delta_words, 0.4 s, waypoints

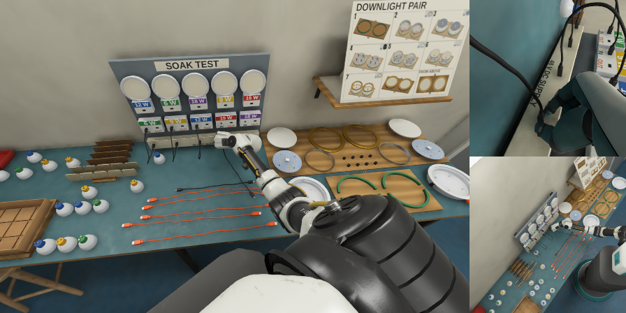R -61 662 660, -9 57 82, -99 0 -11, 0, tips 18 36 123, 16 56 125, 7 45 63, -10 42 56, -22 42 51. Base. Head -36 50. Camera 717, 0 76 64, 100 0 0

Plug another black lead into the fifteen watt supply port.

R away 1 tipaway 0 open 3t500497500i500503500m500500500r500499501l500500500 B500500500
